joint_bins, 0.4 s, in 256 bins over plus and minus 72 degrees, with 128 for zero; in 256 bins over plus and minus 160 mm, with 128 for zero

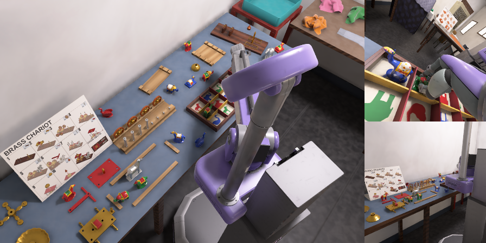R joints 37 78 194 -28 -108 135, 455 -421 46, -8 0 -100, -99 -12 8, 12, tips 14 32 122, 24 57 122, 6 61 123, -8 29 71, -16 29 62. Torso joints 682. Base. Camera -303 625 1405, 45 -35 -82, -55 -83 5

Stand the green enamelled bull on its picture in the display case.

128 128 128 128 128 128 42 126 114 133 129 135 130 129 137 131 128 128 129 128 128 127 128 128 128 128
